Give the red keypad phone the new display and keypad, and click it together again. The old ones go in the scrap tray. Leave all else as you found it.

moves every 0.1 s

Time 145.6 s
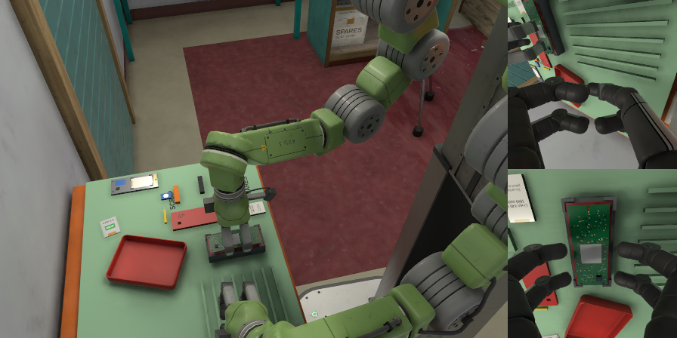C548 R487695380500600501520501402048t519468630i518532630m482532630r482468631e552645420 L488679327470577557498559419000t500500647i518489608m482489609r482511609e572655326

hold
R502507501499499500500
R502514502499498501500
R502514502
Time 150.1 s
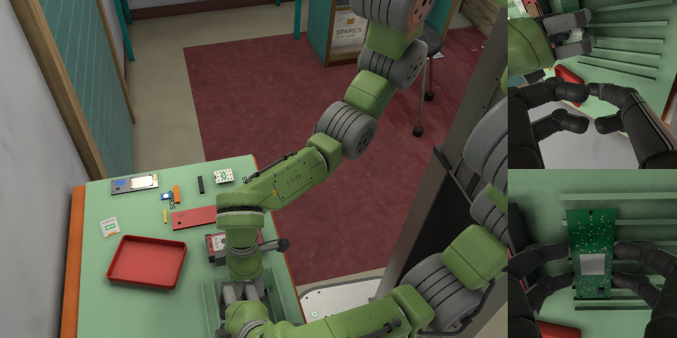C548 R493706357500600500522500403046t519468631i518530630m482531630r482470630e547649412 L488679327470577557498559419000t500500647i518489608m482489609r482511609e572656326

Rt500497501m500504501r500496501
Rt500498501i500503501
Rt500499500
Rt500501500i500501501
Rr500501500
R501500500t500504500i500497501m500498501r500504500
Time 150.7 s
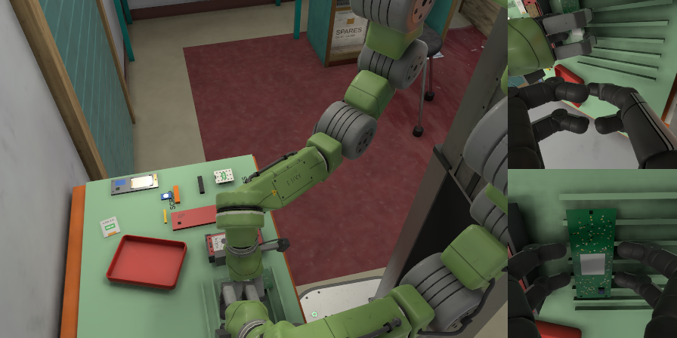C548 R493706357500600500522500403049t519467631i518533630m482532630r482467631e547649412 L488679328470577557498559419000t500500647i518489608m482489609r482511609e572656326

R501496500i500496499m500496499r500505499
R500489501t500509497i500486495m500486495r500514495
R499477502t500516492i500476488m500476488r500524488
R497470505t500501500i500500501m500501501r500499501
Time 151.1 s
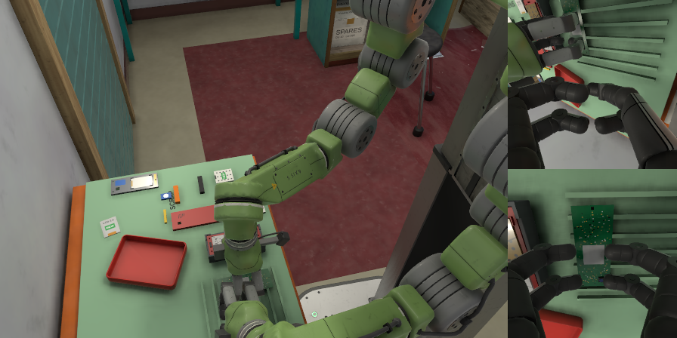C548 R493699357500600499522500403019t519480627i518515624m482515624r482485624e547647412 L488679327470577557498559419000t500500647i518489608m482489609r482511609e572656326

R488475518500500502500m500509505
R479486531499501505500t500492504
R474494538499501506500
R474499538499500506500
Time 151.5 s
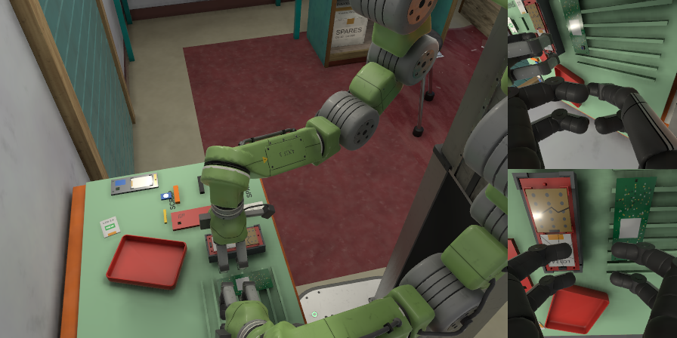C548 R483693371493600498522499402039t519472631i518527630m482528631r482472631e548645416 L488679327470577557498559419000t500500647i518489608m482489609r482511609e572656326

R479502531499500505500
R485503522500500504500
R492502511
R499501503
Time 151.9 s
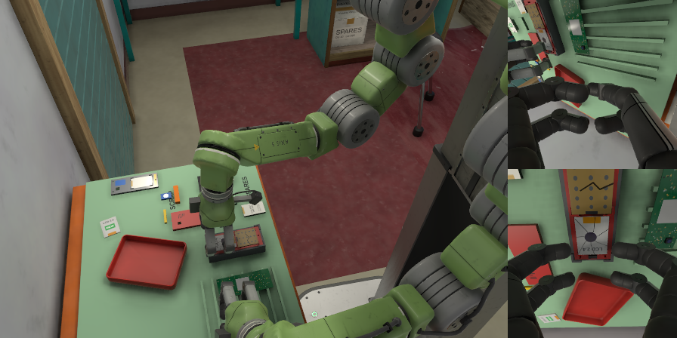C548 R477695379489599497522500402039t519472631i518527630m482528631r482472631e549647419 L488679328470577557498559419000t500500647i518489608m482489609r482511609e572656326

hold
hold
R501507501500501501500
R501514501
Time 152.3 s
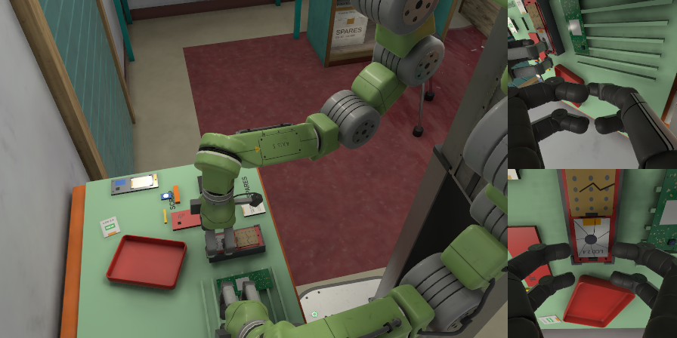C548 R477697379488599498521500402039t519472631i518527630m482528631r482472631e550647419 L488679327470577557498559419000t500500647i518489608m482489609r482511609e572656326

R501513500
R501509500
hold
hold
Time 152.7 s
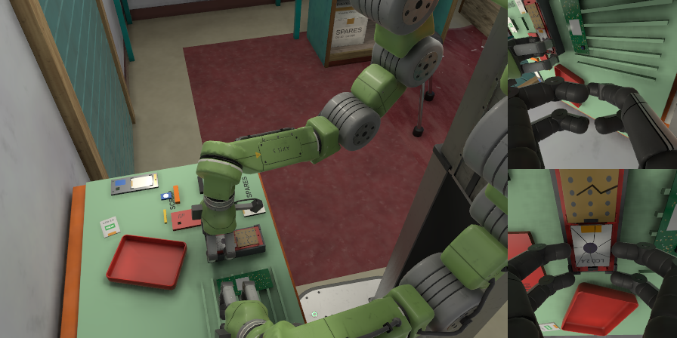C548 R477700379488599497521500402039t519472631i518527630m482528631r482472631e550649420 L488679327470577557498559419000t500500647i518489608m482489609r482511609e572656326

hold
Rt500507500i500496500m500495500r500505500
hold
Rt500505500i500496500m500495500r500505500
Rt500498500i500496501m500495500r500505500
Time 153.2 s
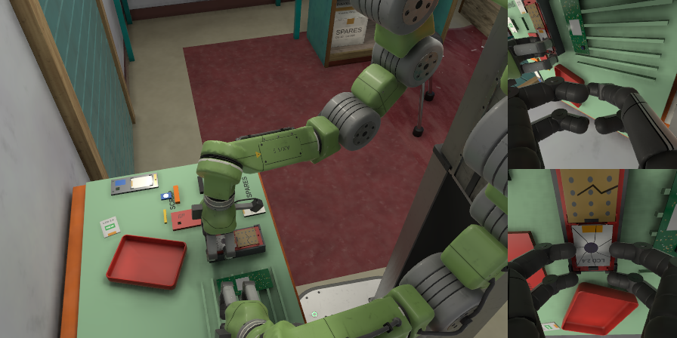C548 R477700379488599497521500402032t519477631i518525630m482523631r482476631e550649420 L488679328470577557498559419000t500500647i518489608m482489609r482511609e572656326

Rt500499499i500498499m500498499r500502499
Rt500501498i500495498m500496498r500504498
hold
Rt500505499i500494498m500496499r500504499
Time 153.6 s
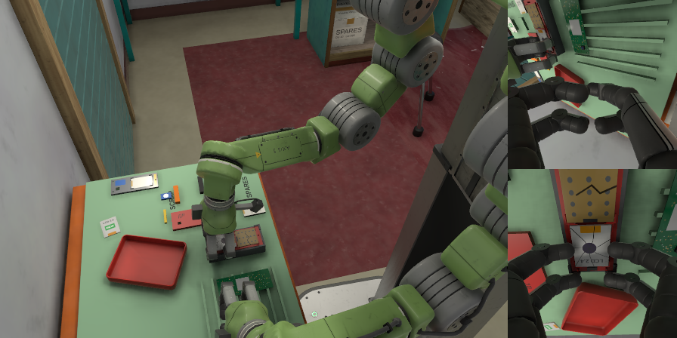C548 R477700379488599497521500402032t519475630i518523630m482519629r482480629e550649420 L488679327470577557498559419000t500500647i518489608m482489609r482511609e572656326

hold
Rm500497500r500503500
Ri500493498
R501497500r500501500
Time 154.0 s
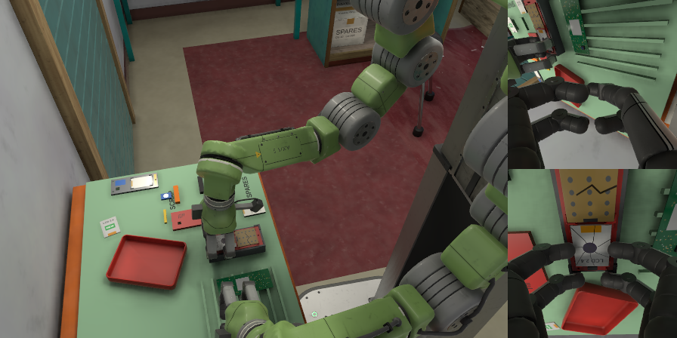C548 R477700379488599497521500402031t519476631i518523631m482516629r482484629e550649420 L488679328470577557498559419000t500500647i518489608m482489609r482511609e572656326

R501493500
R498486500500498500500
R494479499500494500500e493488497 Le500501500
R482481497500482500500
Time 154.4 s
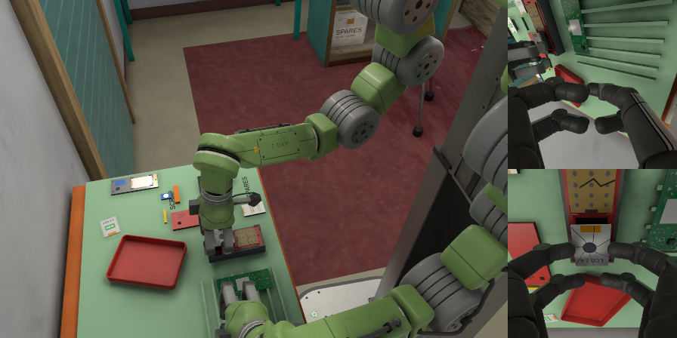C548 R476694378488599497525500403031t519476632i518523631m482516629r482484629e549646419 L488679328470577557498559419000t500500647i518489608m482489609r482511609e572656326

R464491494500466500500
R451498492500455500500
R447499492500451500500
R449500492500452501500
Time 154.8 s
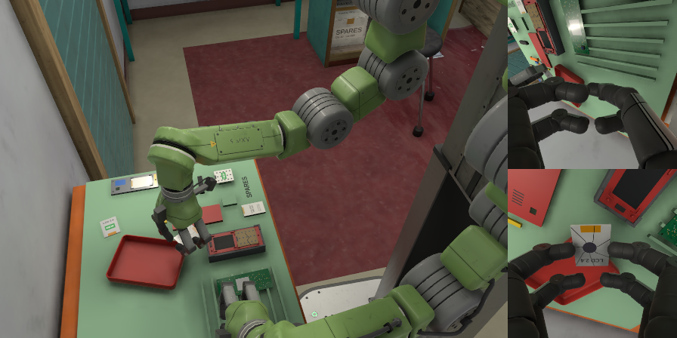C548 R457692375493599491577500436031t519476632i518523631m482516629r482484629e531640412 L488679327470577557498559419000t500500647i518489608m482489609r482511609e572656325

R454502492499454501500
R465507494499464501500
R479516497499481501500
R492517499500493501500
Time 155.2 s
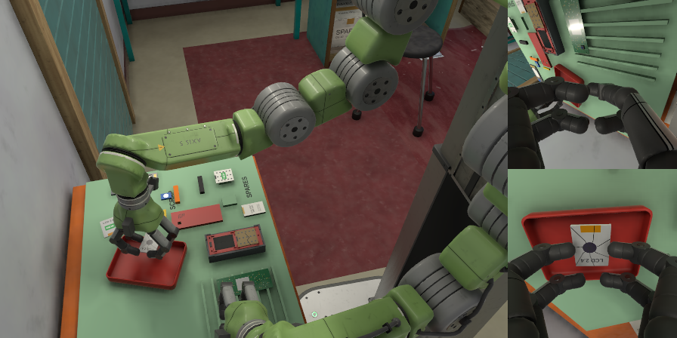C548 R441696372499599488598499482031t519476632i518523631m482516629r482484629e514634408 L488679327470577557498559419000t500500647i518489608m482489609r482511609e572656326

R499508500
R501502500
hold
hold
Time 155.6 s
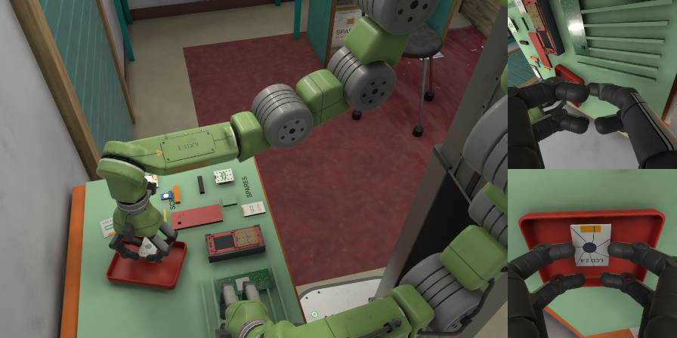C548 R440699372498599488599500483031t519476632i518523631m482516629r482484629e514634407 L488679328470577557498559419000t500500647i518489608m482489609r482511609e572656326

R501508501499500502500
R502517501498500503500
R502516502
R501510501t500504498i500495498
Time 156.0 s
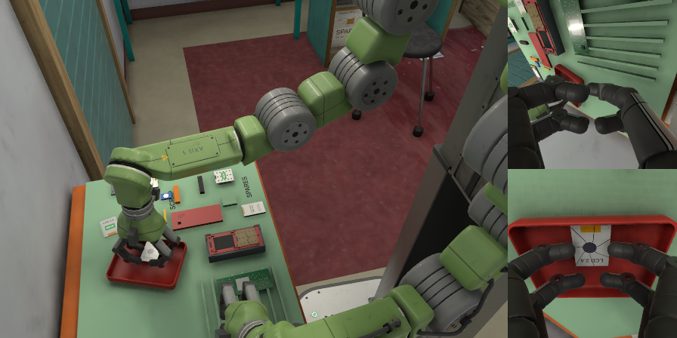C548 R441704372496599487599502483031t519476632i518523631m482516629r482484629e515637408 L488679327470577557498559419000t500500647i518489608m482489609r482511609e572656326

R500504501t500501499i500498499
Rt500499500i500501500m500501500r500499500
Rt500498500m500502500r500498500
R501500500t500497500i500503500m500503500r500497500
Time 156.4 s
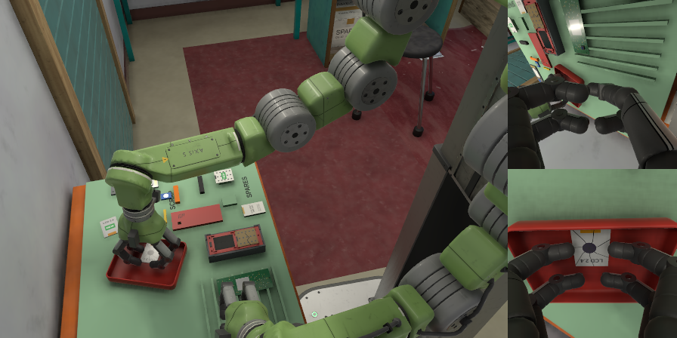C548 R440706372496599487599502483033t519475631i518524631m482517629r482483629e515638408 L488679327470577557498559419000t500500647i518489608m482489609r482511609e572656326

Rt500496500i500504500m500506500r500494500
Rt500498500i500506500m500509501r500492501
Rr500493501
Rt500501499i500504500m500505501r500495501
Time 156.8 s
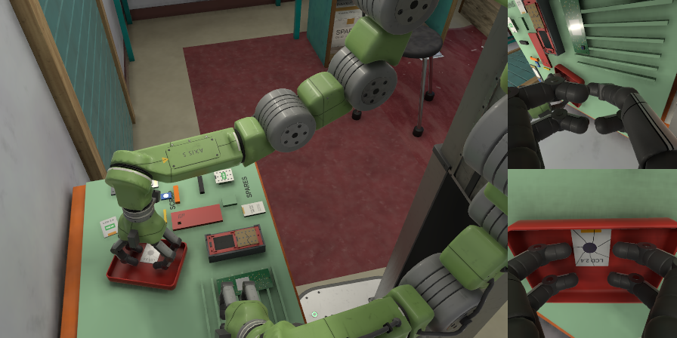C548 R440706372495599487599502483040t519472631i518528630m482524630r482476629e515638408 L488679328470577557498559419000t500500647i518489608m482489609r482511609e572656326

Ri500503500r500497501
hold
Rm500501501
hold
R501499501
R501496501i500500501
R501492500i500499500
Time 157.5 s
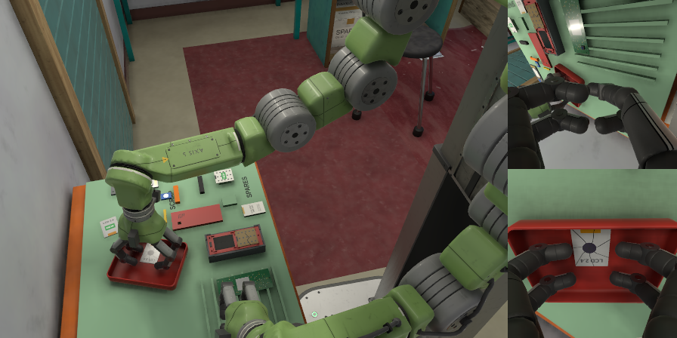C548 R440705372496599487599502483042t519473630i518531631m482527631r482473630e515637408 L488679327470577557498559419000t500500647i518489608m482489609r482511609e572656326

R501490500i500497500
R501489501t500499500m500501500r500499500
R501485501
R500481501500501500500
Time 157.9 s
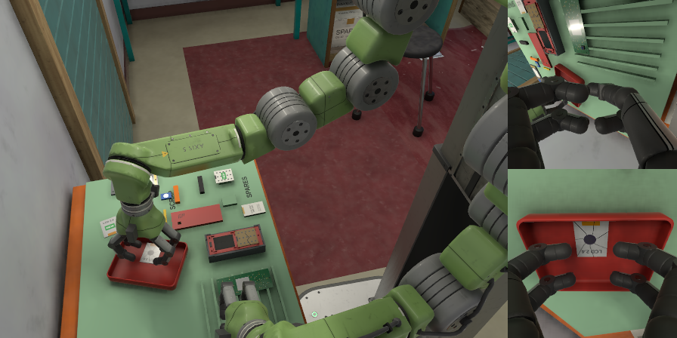C548 R441700372495599487599502483040t519472630i518528631m482527631r482473630e516636408 L488679327470577557498559419000t500500647i518489608m482489609r482511609e572656326

R497477504500508500500
R494477508500518499500
R489484512500532499500
R485493516500544500500
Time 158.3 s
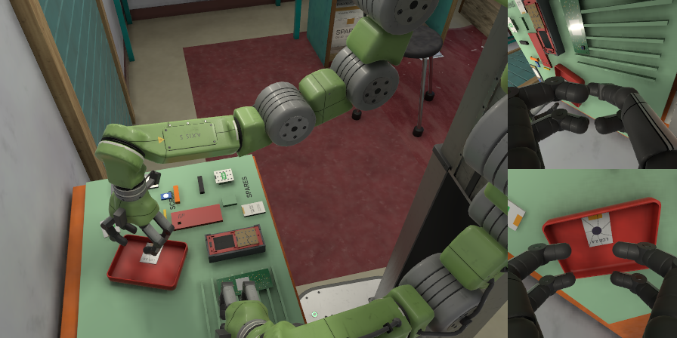C548 R437691375492599488590502456040t519472630i518528631m482528631r482472630e515634409 L488679327470577557498559419000t500500647i518489608m482489609r482511609e572656326

R483498518500549500500
R481499519500550500500
R481499519500551500500
R482499519500551500500e486494499
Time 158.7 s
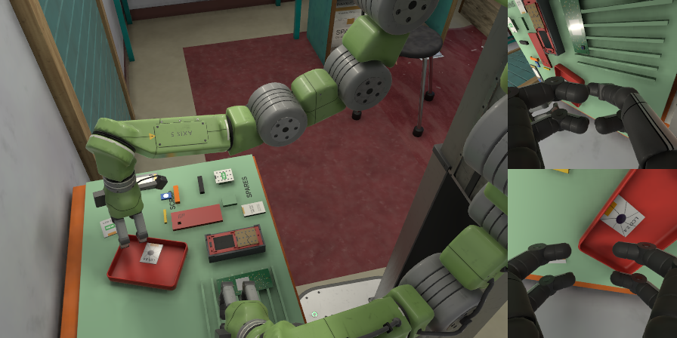C548 R430691382487599495544501410040t519472630i518528631m482528631r482472630e511635410 L488679328470577557498559419000t500500647i518489608m482489609r482511609e572656326

R482499519499551500500e483492499
R481499519499551500500e481490499
R481499518499551500500 Le498498500
R481499518499550500500
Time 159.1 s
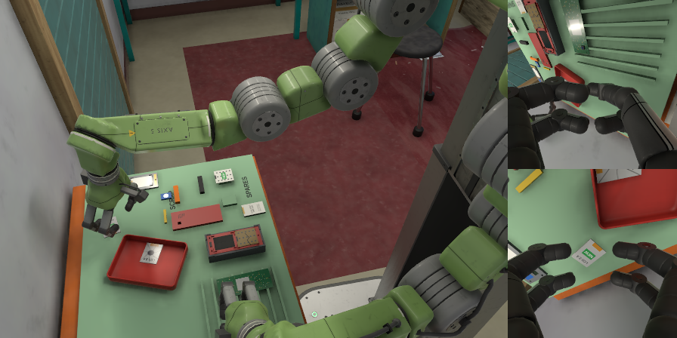C548 R420691392488599505459500409040t519472630i518528631m482528631r482472630e502630409 L488679327470577557498559419000t500500647i518489608m482489609r482511609e572656326

R482499518500548501500
R484499517500544501500
R488500513499533500500
R493502508499521500500
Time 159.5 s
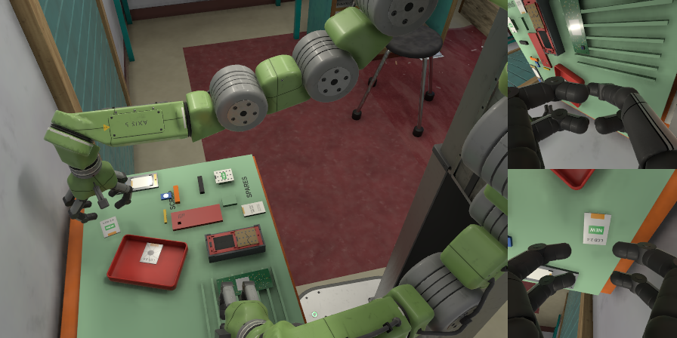C548 R413692399494599510413500451040t519472630i518528631m482528631r482472630e492624410 L488679328470577557498559419000t500500647i518489608m482489609r482511609e572656326

R498501504500511501500
hold
hold
hold
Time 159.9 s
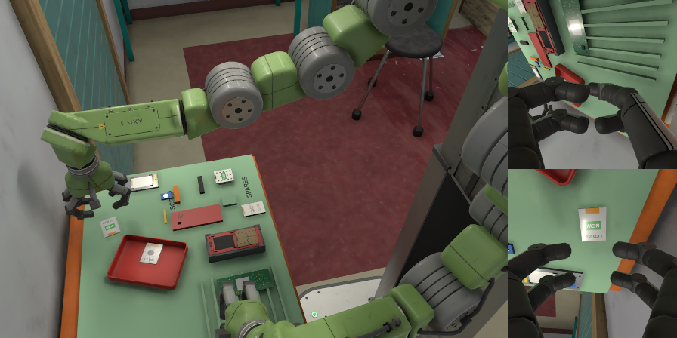C548 R412692400494599511409499460040t519472630i518528631m482528631r482472630e491623410 L488679328470577557498559419000t500500647i518489608m482489609r482511609e572656326

R501500500
R501505500e498503500 L500505500e498504499
R501512501e498511500 L501513500e498512499
R501518501e499517500 L501518501e499518499
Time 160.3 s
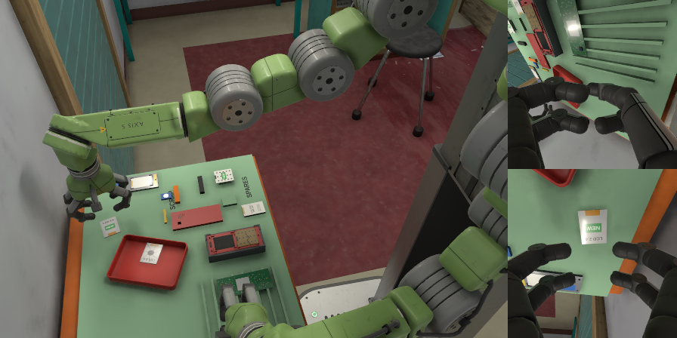C548 R412694400494599511409499459040t519472630i518528631m482528631r482472630e491625410 L488681327470577557498559419000t500500647i518489608m482489609r482511609e572658326

R501518500e499518500 L501518501e499519499
R501512500e499514500 L501513500e498515499
Re498507500 L501506500
hold
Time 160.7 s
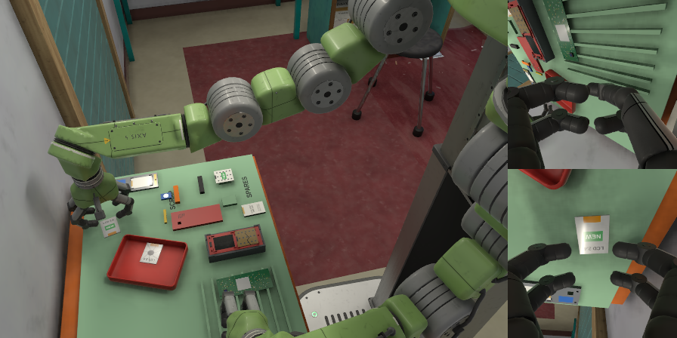C548 R412701400494599511409499459040t519472630i518528631m482528631r482472630e491632410 L488688328470577557498559419000t500500647i518489608m482489609r482511608e572665326

R502499500 L501499500
hold
hold
R501508500500498499500
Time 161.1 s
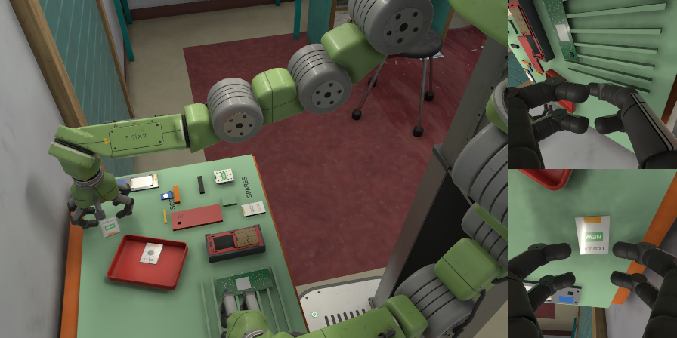C548 R412701400494599511409499459040t519472630i518528631m482528631r482472630e491632410 L488688328470577557498559419000t500500647i518489608m482489609r482511609e572665326

R500516500500497499500
R500514500
R500509500
hold
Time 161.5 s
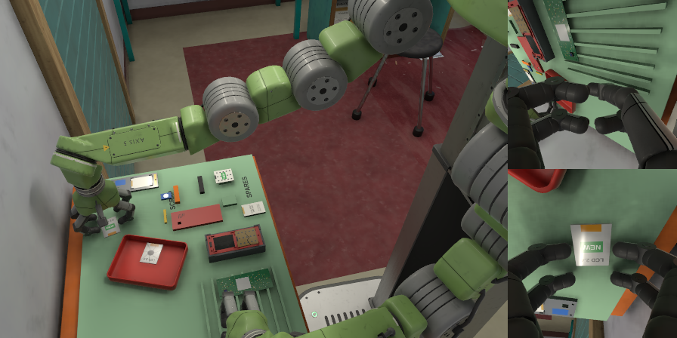C548 R411707400495599511410500457040t519472630i518528630m482528631r482472630e489631410 L488688328470577557498559419000t500500647i518489608m482489609r482511609e572665326

hold
Rt500503500i500497500m500497499r500503500
Rt500505500i500495500m500495500r500505500
Rm500495500
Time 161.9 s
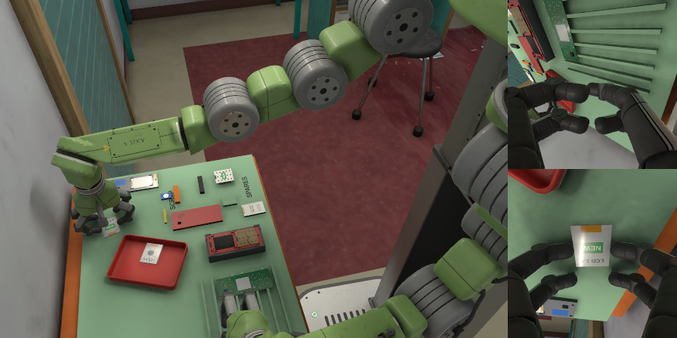C548 R411707400495599511410500457033t519475630i518525630m482525631r482476630e489631410 L488688328470577557498559419000t500500647i518489608m482489609r482511609e572665326

Rt500503500i500495500m500495500r500505500
Rt500498500i500499500m500499500r500501500
Rt500501499i500496499m500497499r500503499
Ri500496498m500497498r500503498
Rt500504499i500494498m500495498r500505498
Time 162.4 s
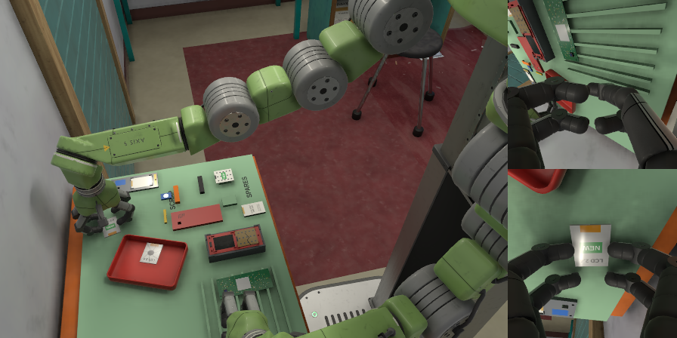C548 R411707400495599511410500457032t519475630i518523630m482521630r482479629e489631410 L488688328470577557498559419000t500500647i518489608m482489609r482511609e572665326

Rm500496499r500504499
Ri500493498m500497499
Rt500505499
R502499500m500499500r500501500
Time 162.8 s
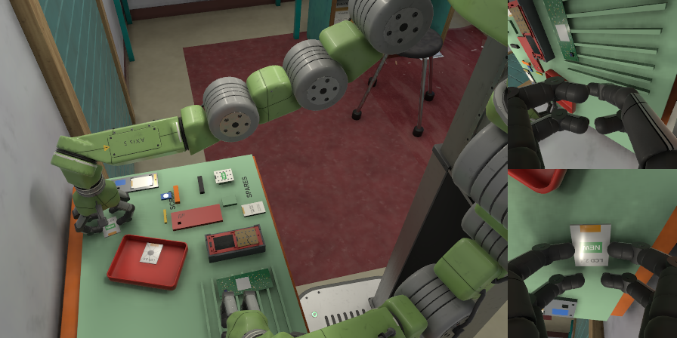C548 R411707399495599511410500457031t519475631i518523631m482517628r482483628e489631410 L488688328470577557498559419000t500500647i518489608m482489609r482511609e572665326

R502492501
R502483500
R506471499500498500500
R514465497500494500500
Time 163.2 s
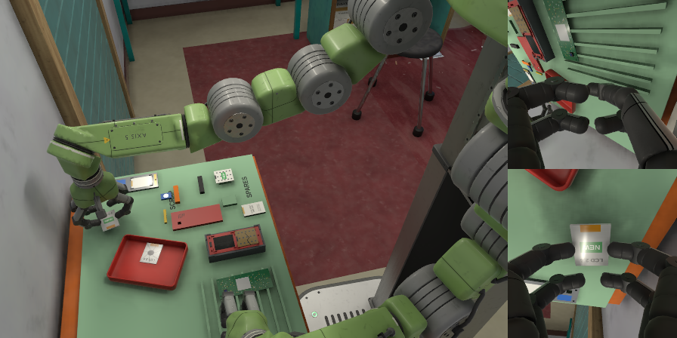C548 R413698399494599511411500455031t519476631i518523631m482516629r482484628e491632410 L488688328470577557498559419000t500500647i518489608m482489609r482511609e572665326

R530475492500484500500
R544489487500474500500
R552497485500470499500e546522501 Le499501499
R553498484501469499500
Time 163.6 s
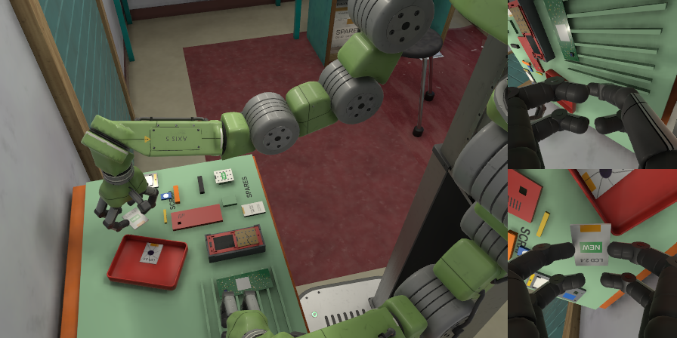C548 R432693393490599508434499425031t519476631i518523631m482516629r482484628e508641411 L488688328470577557498559419000t500500647i518489608m482489609r482511609e572665326

R553500484501469499500
R554501484500469499500
R554500484500469499500
R554500484500469499500
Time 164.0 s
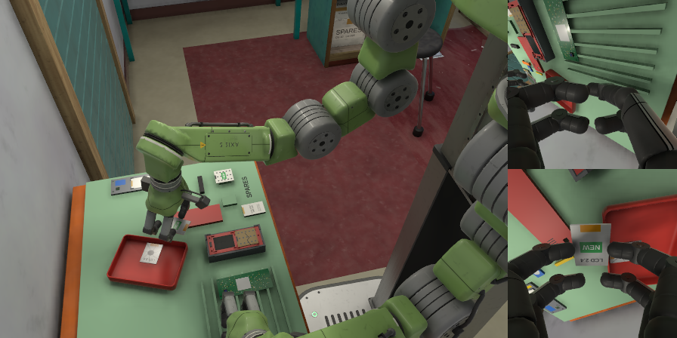C548 R455693386487599503475500403031t519476631i518523631m482516629r482484628e529648413 L488688328470577557498559419000t500500647i518489608m482489609r482511609e572665326

R553501484500469499500
R552501484500470499500
R544502487500475499500
R532504491500481499500
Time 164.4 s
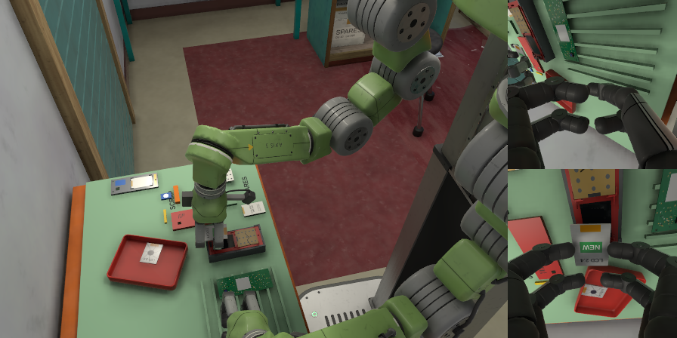C548 R475693380487599498515500401031t519476631i518523631m482516629r482484628e546651418 L488688328470577557498559419000t500500647i518489608m482489609r482511609e572665326

R518503495500489499500
hold
hold
R501500500500500499500
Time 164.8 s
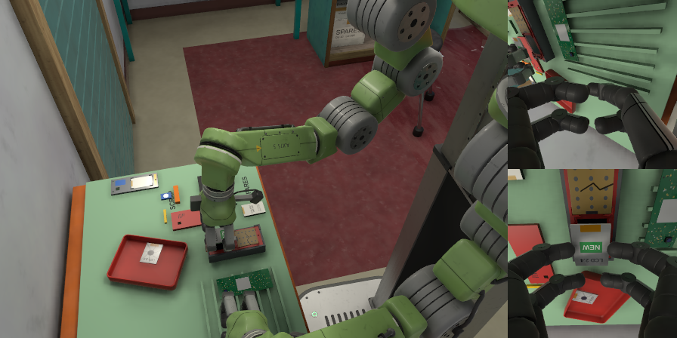C548 R477694379488599497521500402031t519476631i518523631m482516629r482484628e549651419 L488688328470577557498559419000t500500647i518489608m482489609r482511609e572665325

hold
R501500500
R500505499498500500500
R499511498496500500500
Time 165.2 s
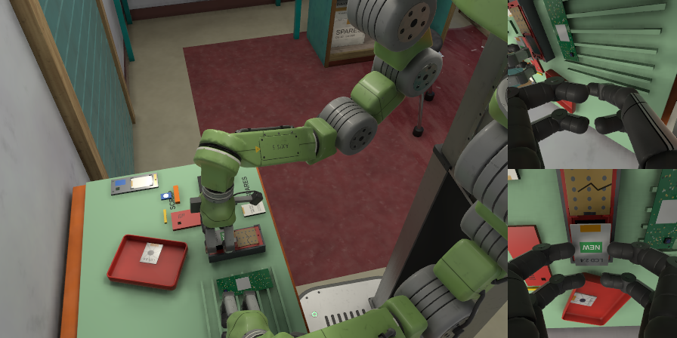C548 R477696378488599495522498402031t519476631i518523631m482516629r482484628e549652419 L488688328470577557498559419000t500500647i518489608m482489609r482511609e572665326

R499512499
R500510500
R501506501
R502503501
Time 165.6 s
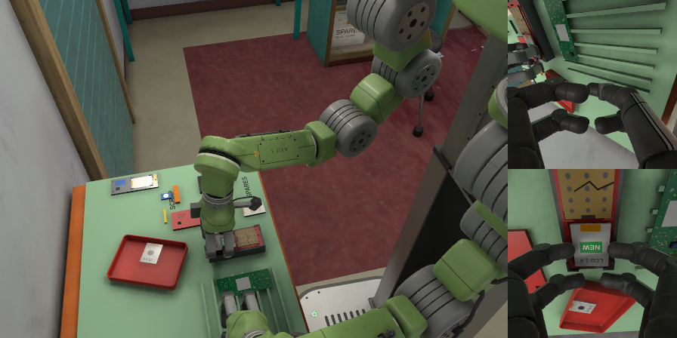C548 R477699378489599494521496402031t519476631i518523631m482516629r482484628e549654419 L488688328470577557498559419000t500500647i518489608m482489609r482511609e572665326

R502501501
R502501502
R502501502
R502501502
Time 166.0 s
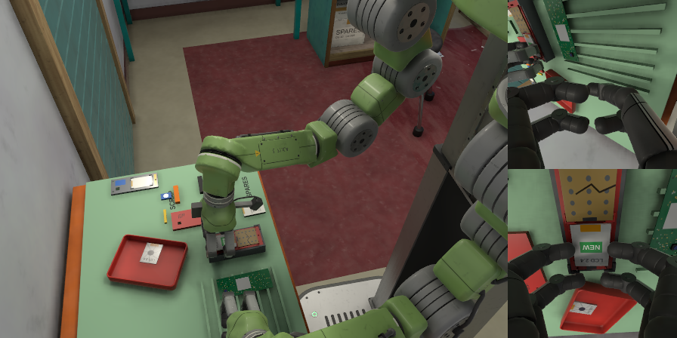C548 R477700378489599494521496402031t519476631i518523631m482516629r482484628e550654420 L488688328470577557498559419000t500500647i518489608m482489609r482511609e572665326

R502501501502500501500
R501501500505500501500
R501501500504500501500
Rt500504498i500495499
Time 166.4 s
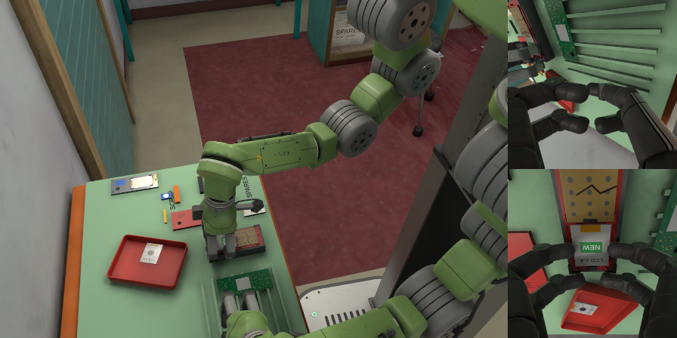C548 R477700379487599498521501402031t519476631i518523631m482516629r482484628e550654419 L488688328470577557498559419000t500500647i518489608m482489609r482511609e572665326

R500500500t500502499i500498500
Rt500499500i500501500
Rm500502500r500498500
Rt500497500i500503500m500503500r500497500
R501500500t500497500i500503500m500503500r500497500
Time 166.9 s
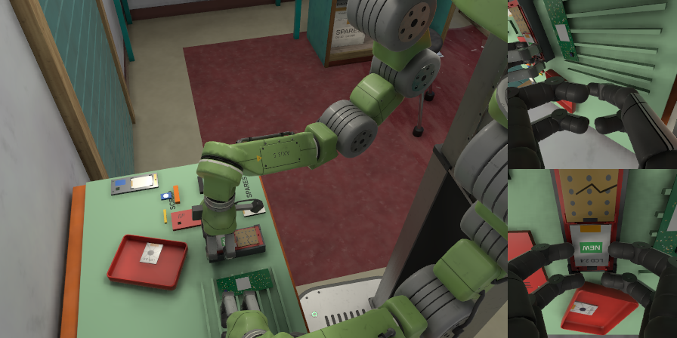C548 R477700378487599498521501402033t519474631i518524631m482518629r482483628e550654419 L488688328470577557498559419000t500500647i518489608m482489609r482511609e572665325

Rt500495500i500506500m500507500r500493500
Ri500507500m500508501r500492501
Rt500498500m500507502r500493502
Ri500501500m500505502r500495502
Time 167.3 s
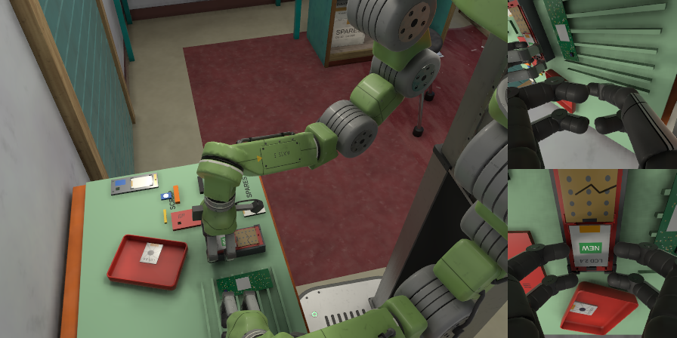C548 R477700378487599498521501402044t519470631i518530631m482525629r482475629e550654419 L488688328470577557498559419000t500500647i518489608m482489609r482511609e572665326

Rt500501499i500498500
hold
Rt500499501i500497500m500500499r500501500
Rt500501500i500499500m500501500r500499500
hold
Rr500499500
Rt500501500
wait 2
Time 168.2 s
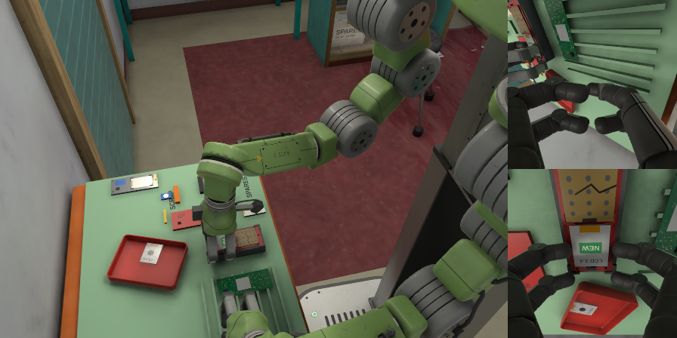C548 R477700378487599498521501402040t519472630i518528631m482528631r482472630e550654419 L488688328470577557498559419000t500500647i518489608m482489609r482511609e572665326

R501494501t500498500i500502500m500502500r500498500
R503488501
R514484503
R525484506500500499500
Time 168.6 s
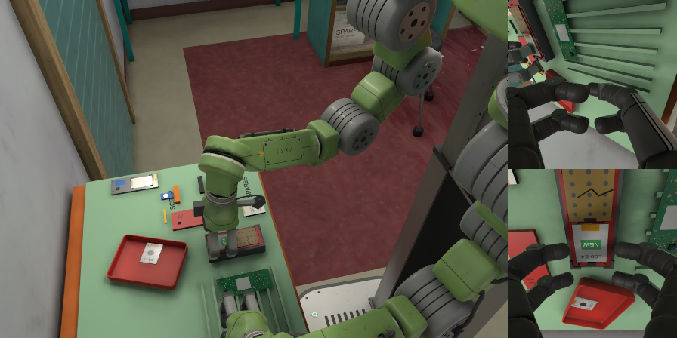C548 R480696379487599498521501402043t519470630i518530631m482530631r482470631e551652420 L488688328470577557498559419000t500500647i518489608m482489609r482511609e572665326

R529491507
R527499506
R516502504
hold
